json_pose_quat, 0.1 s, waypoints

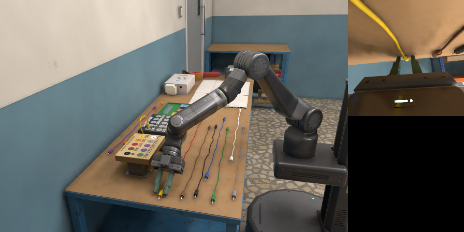R 570 562 15, 7 76 -64, -100 9 0, 26. Base. Camera 288 1344 628, 26 -89 -38, -96 -27 -3
{"arm": {"position": [0.570, 0.562, 0.015], "rotation": [0.312, -0.612, 0.668, 0.286], "gripper": 0.026}, "base": [0.000, 0.000, 0.000]}

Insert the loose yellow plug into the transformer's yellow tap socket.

{"arm": {"position": [0.570, 0.562, 0.014], "rotation": [0.313, -0.610, 0.670, 0.285], "gripper": 0.000}, "base": [0.001, 0.000, 0.000]}
